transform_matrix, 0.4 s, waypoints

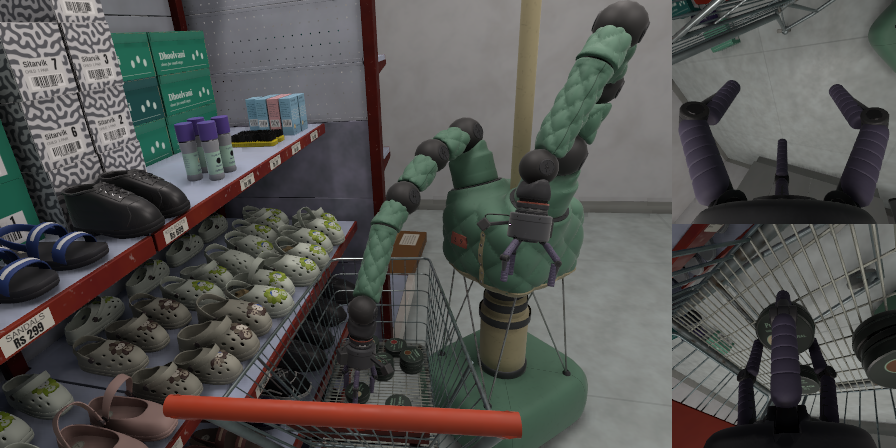R 657 79 479, 20 7 -98, -62 -76 -18, 69. L 383 362 865, 32 16 -93, -41 -86 -29, 102. Camera 1086 921 1383, -41 -83 -39, -87 48 -10
right matrix: 0.756 -0.624 0.196 0.657 -0.646 -0.760 0.075 0.079 0.103 -0.183 -0.978 0.479; gripper: 0.069
left matrix: 0.855 -0.410 0.317 0.383 -0.476 -0.864 0.164 0.362 0.207 -0.291 -0.934 0.865; gripper: 0.102

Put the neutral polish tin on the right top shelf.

right matrix: 0.756 -0.624 0.196 0.657 -0.646 -0.760 0.072 0.079 0.104 -0.181 -0.978 0.499; gripper: 0.059
left matrix: 0.855 -0.410 0.317 0.383 -0.476 -0.864 0.163 0.362 0.207 -0.290 -0.934 0.865
